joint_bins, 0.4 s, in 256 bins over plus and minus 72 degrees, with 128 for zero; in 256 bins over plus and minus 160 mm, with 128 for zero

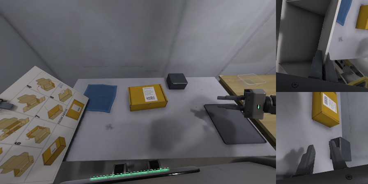R joints -21 119 -48 101 39 57 -41, 321 -419 178, 50 68 -53, 59 18 79, 30. L joints 126 102 -118 98 114 -92 -3, 328 447 257, 12 -49 -86, -9 -87 49, 3. Torso joints 444. Base. Head -5 50. Camera 116 -7 544, 63 -6 -77, -9 -100 0

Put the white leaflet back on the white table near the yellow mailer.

128 128 128 128 128 128 128 69 123 109 126 130 140 122 103 0 128 128 128 128 128 128
